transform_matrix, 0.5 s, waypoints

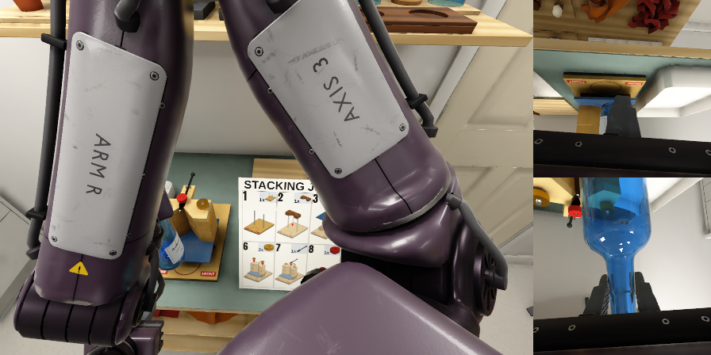R 494 -124 1164, 85 -32 -42, 36 93 1, 30. L 397 -18 950, 52 -51 -69, 75 66 8, 0. Base. Head -49 46. Camera 109 -60 1513, 45 -52 -72, -75 -66 0
right matrix: -0.391 0.357 0.848 0.494 0.160 0.934 -0.320 -0.124 -0.906 0.010 -0.422 1.164; gripper: 0.030
left matrix: -0.412 0.748 0.519 0.397 0.556 0.659 -0.507 -0.018 -0.722 0.079 -0.688 0.950; gripper: 0.000
base: 0.000 0.000 0.000
head: -0.855 0.802

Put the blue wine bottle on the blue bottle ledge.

right matrix: -0.395 0.374 0.839 0.489 0.161 0.928 -0.337 -0.152 -0.904 0.002 -0.427 1.160; gripper: 0.016
left matrix: -0.418 0.693 0.588 0.395 0.396 0.721 -0.568 -0.059 -0.817 -0.004 -0.576 0.937
